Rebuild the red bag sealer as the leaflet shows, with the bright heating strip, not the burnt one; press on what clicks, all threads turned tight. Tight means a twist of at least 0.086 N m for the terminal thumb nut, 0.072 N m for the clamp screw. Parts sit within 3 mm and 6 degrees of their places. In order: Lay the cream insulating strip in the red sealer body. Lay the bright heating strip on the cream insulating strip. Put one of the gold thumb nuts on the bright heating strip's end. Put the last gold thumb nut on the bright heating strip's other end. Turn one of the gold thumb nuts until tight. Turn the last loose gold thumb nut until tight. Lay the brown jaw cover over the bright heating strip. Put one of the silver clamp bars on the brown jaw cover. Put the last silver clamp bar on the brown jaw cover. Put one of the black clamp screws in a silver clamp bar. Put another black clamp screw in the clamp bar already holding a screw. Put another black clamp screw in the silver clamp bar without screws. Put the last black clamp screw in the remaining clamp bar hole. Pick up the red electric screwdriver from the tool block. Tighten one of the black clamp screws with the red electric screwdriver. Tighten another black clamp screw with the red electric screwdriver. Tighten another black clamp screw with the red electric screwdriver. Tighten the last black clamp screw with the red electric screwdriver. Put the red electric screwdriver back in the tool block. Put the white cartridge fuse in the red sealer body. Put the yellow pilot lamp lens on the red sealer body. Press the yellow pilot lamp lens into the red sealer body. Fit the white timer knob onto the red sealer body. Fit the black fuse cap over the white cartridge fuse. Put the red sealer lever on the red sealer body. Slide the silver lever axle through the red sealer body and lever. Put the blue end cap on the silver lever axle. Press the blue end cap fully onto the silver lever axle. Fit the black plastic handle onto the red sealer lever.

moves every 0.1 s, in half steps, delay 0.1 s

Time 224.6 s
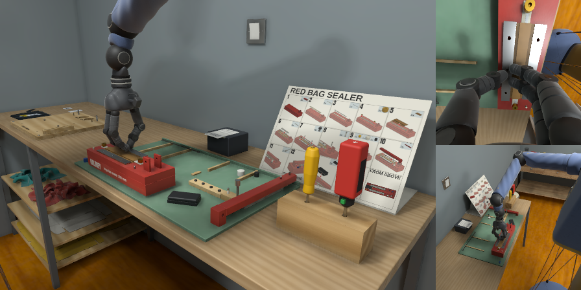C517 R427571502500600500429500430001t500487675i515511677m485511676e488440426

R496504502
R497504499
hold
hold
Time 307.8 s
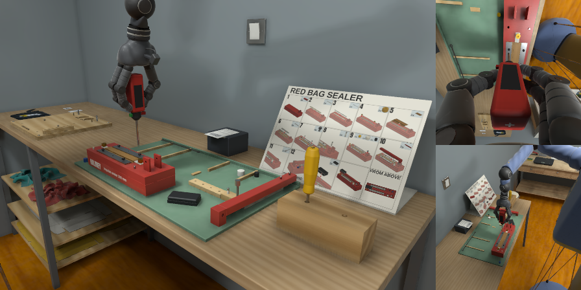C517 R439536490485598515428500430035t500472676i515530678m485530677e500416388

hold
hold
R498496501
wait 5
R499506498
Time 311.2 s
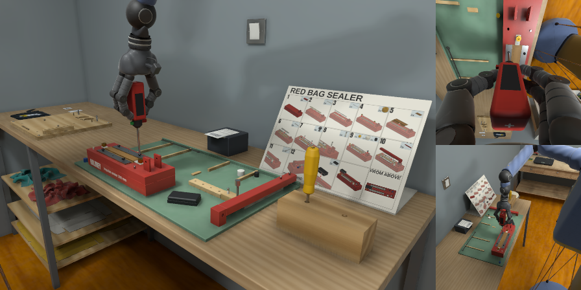C517 R440542489485598515428500430035t500472676i515530678m485530677e500420388

hold
hold
hold
hold
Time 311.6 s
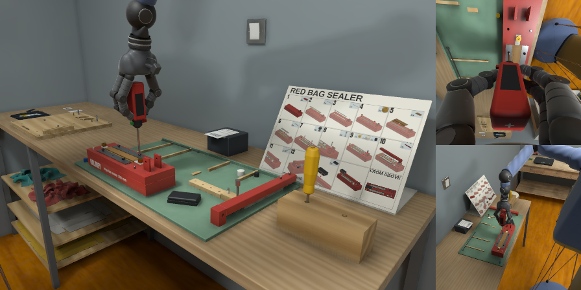C517 R440542489485598515428500430035t500472676i515530678m485530677e500420388

hold
R497506499
hold
hold
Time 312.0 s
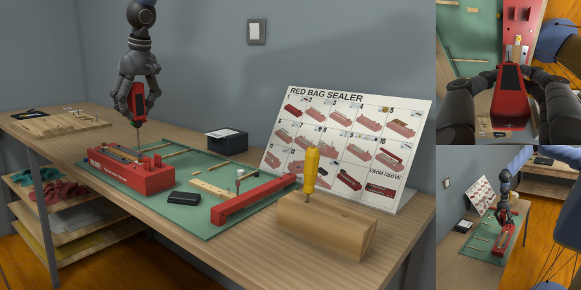C517 R440542489485598515428500430035t500472676i515530678m485530677e500420388

hold
hold
hold
hold
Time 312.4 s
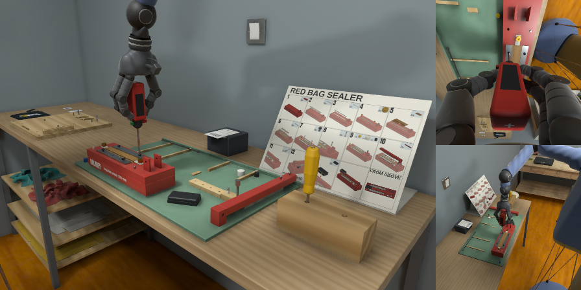C517 R440542489485598515428500430035t500472676i515530678m485530677e500420388

hold
hold
hold
hold
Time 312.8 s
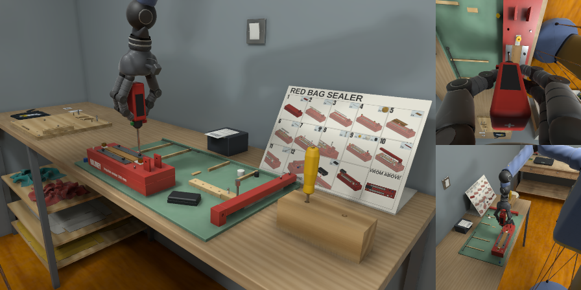C517 R440542489485598515428500430035t500472676i515530678m485530677e500420388

R496504500
hold
hold
hold
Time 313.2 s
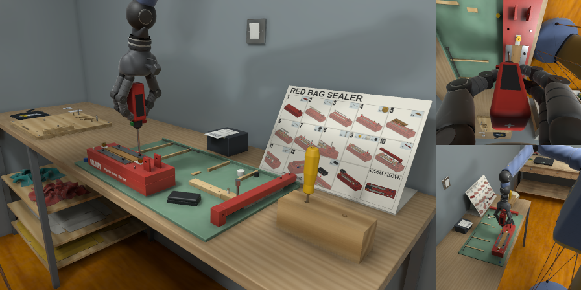C517 R440542489485598515428500430035t500472676i515530678m485530677e500421388

R496504502
hold
hold
R497506499
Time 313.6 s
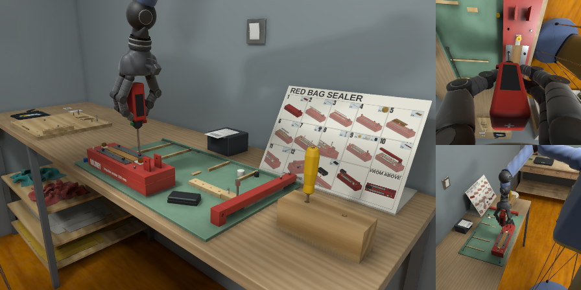C517 R440542490485598515428500430035t500472676i515530678m485530677e500421388

hold
hold
hold
hold
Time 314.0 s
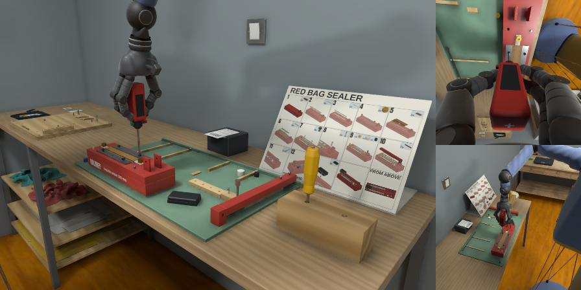C517 R440542490485598515428500430035t500472676i515530678m485530677e500421388

hold
hold
hold
hold
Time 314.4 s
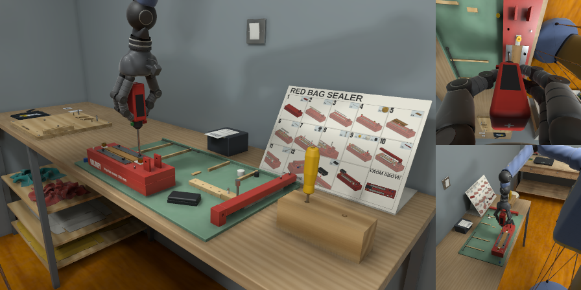C517 R440542490485598515428500430035t500472676i515530678m485530677e500421388

R496504500
hold
hold
R496506500
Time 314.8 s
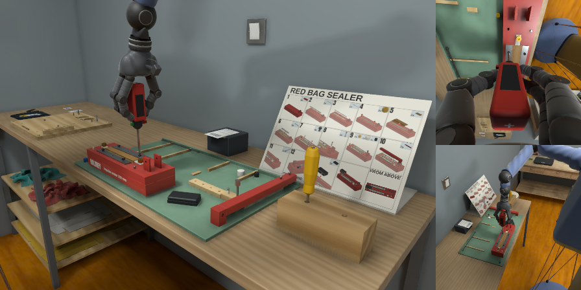C517 R440542490485598515429500430035t500472676i515530678m485530677e500421388

hold
hold
hold
hold
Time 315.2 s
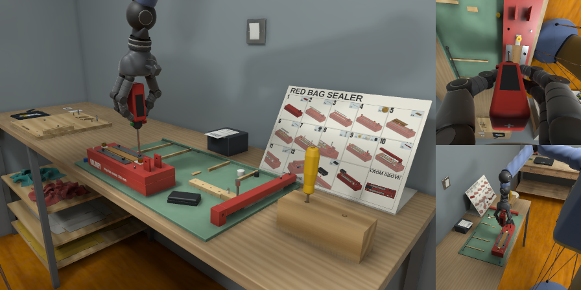C517 R440542490485598515429500429035t500472676i515529677m485530677e500421388

hold
hold
hold
hold
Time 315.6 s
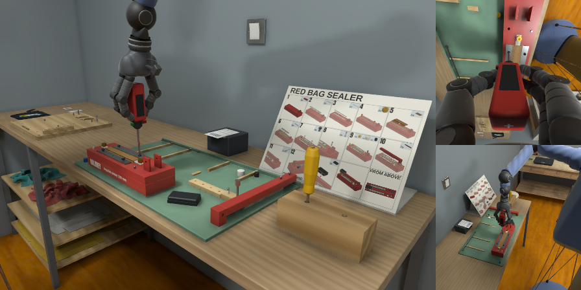C517 R440542490485598515430500429035t500472676i515529677m485530677e500421388

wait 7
R496502500
R496498500
hold
R497498499500502500500
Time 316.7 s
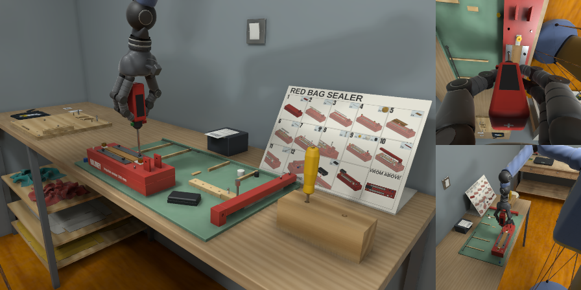C517 R440542490485598515430500429035t500471676i515529677m485530677e500421388

R497496499500494500500
R497494499500488500500
R496490502500492500500
R496484502
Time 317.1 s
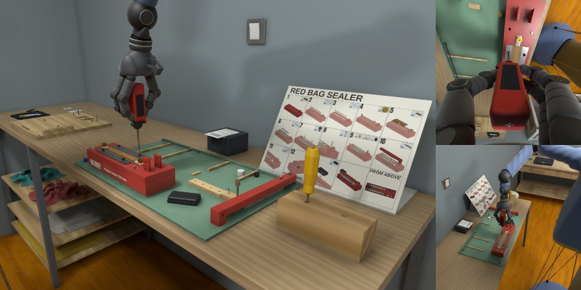C517 R440542490484598514434500425035t500471676i515529678m485529677e500420388

R496482502
R497482499
hold
R498494501
